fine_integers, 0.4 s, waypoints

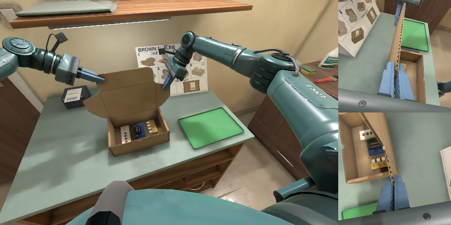R 615 -171 197, 1 51 -86, 100 0 1, 3. L 610 73 285, 0 -82 -57, -100 0 0, 4. Base. Head -18 45. Camera 107 -25 563, 67 -22 -71, -31 -95 0
61533,-17126,19704,-19229,-19291,-5408,267,61032,7333,28517,16453,-16394,8613,446,0,0,0,-3155,7850

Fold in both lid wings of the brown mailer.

61525,-17139,19688,-19241,-19285,-5406,0,60921,7336,28516,16383,-16537,8788,0,0,-5,-1,-3129,7850
